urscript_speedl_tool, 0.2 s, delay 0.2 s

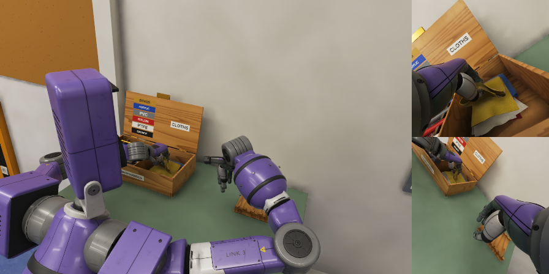R 94 584 792, 0 100 0, -4 0 100, 26, tips 15 26 124, 21 67 125, 4 68 125, -12 67 121. L -142 708 1109, 18 91 37, -40 41 -82, 0, tips 15 -40 123, 21 -54 125, 4 -55 124, -13 -51 122. Base. Camera 787, 3 46 89, 100 -6 0

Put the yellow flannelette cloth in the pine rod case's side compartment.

speedl(in_tool([0.000, 0.000, 0.000, 0.00, 0.00, 0.00]), a=5) # right
rq_move(185) # right
set_thumb([0.000, 0.000, 0.000]) # right
set_index([0.000, 0.000, 0.000]) # right
set_middle([0.000, 0.000, 0.000]) # right
set_ring([0.000, 0.000, 0.000]) # right
speedl(in_tool([0.003, 0.011, 0.018, 0.06, 0.00, 0.00]), a=5) # left
rq_move(255) # left
set_thumb([0.000, 0.000, 0.000]) # left
set_index([0.000, 0.000, 0.000]) # left
set_middle([0.000, 0.000, 0.000]) # left
set_ring([0.000, 0.000, 0.000]) # left
set_base([0.000, 0.000, 0.00])
